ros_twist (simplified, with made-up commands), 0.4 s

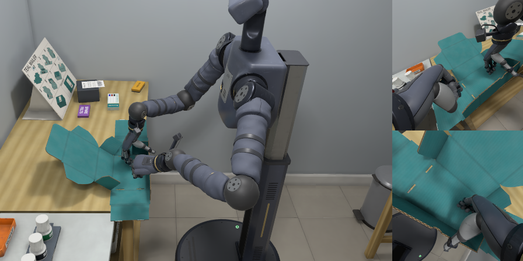R 435 -46 842, -51 -1 -86, 86 3 -51, 96, tips 14 -16 122, 20 97 126, 4 97 125, -13 95 122, -28 96 107. L 421 149 929, 8 -43 -90, -95 24 -20, 0, tips 21 -44 81, 18 -46 124, 6 -43 74, -10 -40 66, -23 -39 60. Base. Camera 396 1326 1880, -11 -83 -54, -99 9 7

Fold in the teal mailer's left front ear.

right_twist: {linear: {x: 0.000, y: 0.000, z: 0.000}, angular: {x: 0.00, y: 0.00, z: 0.00}}
right_gripper: {position: 0.083}
right_thumb: {thumb_x: 0.000, thumb_y: 0.000, thumb_z: 0.000}
right_index: {index_x: 0.000, index_y: 0.000, index_z: 0.000}
right_middle: {middle_x: 0.000, middle_y: 0.000, middle_z: 0.000}
right_ring: {ring_x: 0.000, ring_y: 0.000, ring_z: 0.000}
right_little: {little_x: 0.000, little_y: 0.000, little_z: 0.000}
left_twist: {linear: {x: -0.101, y: 0.026, z: -0.072}, angular: {x: 0.04, y: -0.61, z: -0.26}}
left_gripper: {position: 0.000}
left_thumb: {thumb_x: 0.000, thumb_y: 0.000, thumb_z: 0.000}
left_index: {index_x: 0.000, index_y: 0.000, index_z: 0.000}
left_middle: {middle_x: 0.000, middle_y: 0.000, middle_z: 0.000}
left_ring: {ring_x: 0.000, ring_y: 0.000, ring_z: 0.000}
left_little: {little_x: 0.000, little_y: 0.000, little_z: 0.000}
cmd_vel: {linear: {x: 0.000, y: 0.000}, angular: {z: 0.000}}
